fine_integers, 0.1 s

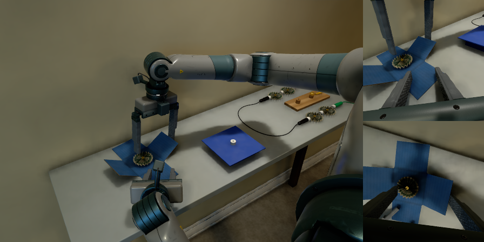R 644 -130 50, 3 14 -99, -18 -97 -15, 127. L 556 -58 18, 56 -69 -45, -78 -63 0, 58. Base. Camera 109 374 640, 52 -63 -57, -78 -62 -3
64405,-12990,5041,-29828,2791,-223,12749,55637,-5787,1770,21230,-10114,13056,5806,0,0,0

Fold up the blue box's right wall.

64896,-10604,6495,-30534,2856,-121,12706,55656,-5676,1004,21421,-10199,12844,5807,-6,-21,1
